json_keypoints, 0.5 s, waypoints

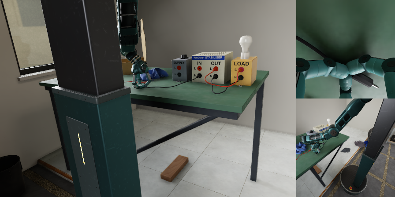R 414 317 0, 1 -2 -100, -48 88 -2, 0, tips 0 -4 132, 8 5 137, -8 5 137. Base. Camera -435 -523 305, 70 65 -30, 66 -74 -8
{"arm": {"points": [412.3, 319.2, 119.5, 418.7, 308.5, -0.3, 409.2, 326.1, -0.7], "thumb": [0.0, -4.5, 131.8], "index": [8.2, 4.7, 136.7], "middle": [-8.4, 4.8, 136.7]}, "base": [0.0, 0.0, 0.000]}

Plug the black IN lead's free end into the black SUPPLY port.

{"arm": {"points": [411.8, 319.3, 143.7, 420.5, 303.9, 24.1, 406.2, 330.2, 23.4], "thumb": [0.0, 3.0, 124.9], "index": [-16.9, -9.3, 114.0], "middle": [16.8, -9.3, 114.0]}, "base": [0.1, 0.0, 0.000]}
